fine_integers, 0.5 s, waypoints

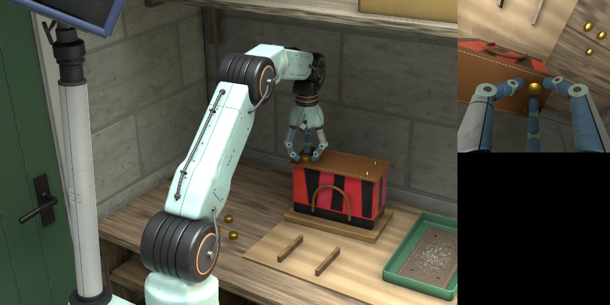R 608 70 209, -1 1 -100, 12 99 0, 37, tips 0 -27 147, 23 13 147, -23 13 147. Base. Camera -788 -693 990, 73 53 -44, 57 -82 -5
60848,7010,20901,-1829,-31282,-72,3740,0,-2703,14663,2281,1298,14653,-2334,1323,14681,0,0,0

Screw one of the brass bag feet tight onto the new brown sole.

60842,7006,20182,9011,-30067,-127,3715,0,-2708,14669,2258,1321,14623,-2315,1313,14687,6,0,0
